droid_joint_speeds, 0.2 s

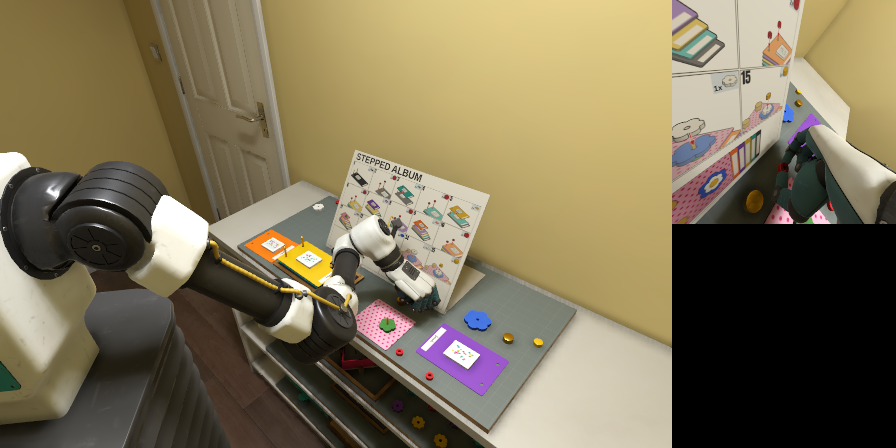R joints 4 38 73 4 -95 114, 294 -609 837, 0 -1 -100, -54 -84 1, 4, tips 18 33 106, 19 59 108, 6 45 66, -10 41 59, -21 41 53. Torso joints 440. Base. Camera -392 -430 1558, 83 -1 -56, -6 -99 -8

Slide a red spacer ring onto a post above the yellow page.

[0.26, -0.33, 0.20, -0.46, -0.18, -0.40, 1.00, 0.000, 0.000, 0.000, 0.000, 0.000, 0.000, 0.000, 0.000, 0.000, 0.000, 0.000, 0.000, 0.000, 0.000, 0.000, 0.000, 0.000, 0.000, 0.00]
